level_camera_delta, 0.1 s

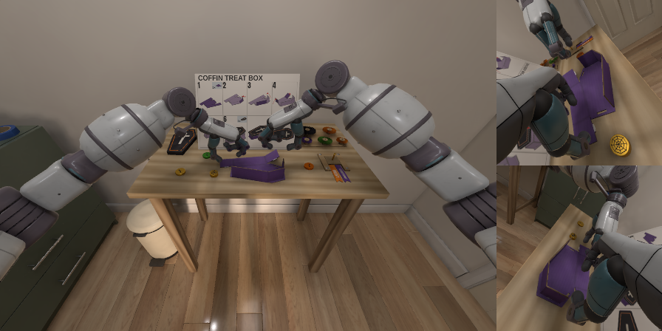R 107 354 510, -3 100 1, -100 -3 7, 27, tips 24 25 133, 25 91 135, 9 54 93. L -68 408 532, 8 99 7, -98 9 -17, 34, tips 22 -19 145, 24 -92 135, 8 -54 93. Base. Head 0 40. Camera 445, 0 64 77, 100 0 0

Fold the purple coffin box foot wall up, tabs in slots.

R509499475498498495501t500500501i500500500m500500500 L474510511495507496496t501496491i500501500m500500500 B500500500 E499500
